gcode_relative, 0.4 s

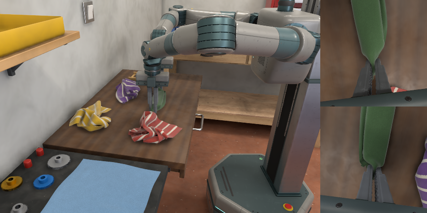R 588 -36 824, 0 0 -100, 99 -13 0, 6. L 616 188 824, -1 0 -100, -99 13 1, 8. Base. Camera 595 1177 1333, -1 -89 -45, -100 1 1

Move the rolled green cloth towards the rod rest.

T1 G91 G1 X-0.4 Y0.0 Z0.1 A0.0 B0.0 C0.0 S0.0
T2 G91 G1 X0.3 Y0.1 Z0.0 A0.0 B-0.5 C0.0 S6.0
